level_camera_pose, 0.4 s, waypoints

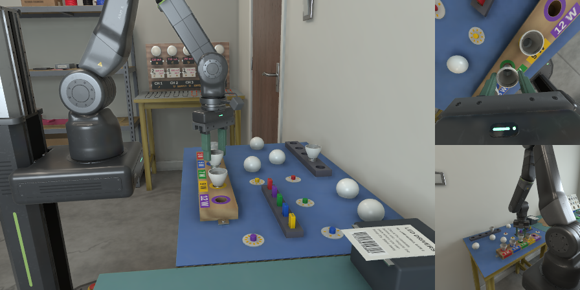R -14 264 808, 0 100 0, -69 0 -73, 46. Base. Camera 1148, -1 29 96, 100 2 0
R497566452500600500431500427046 B500500500

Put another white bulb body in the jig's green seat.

R497572452500600500431500427042
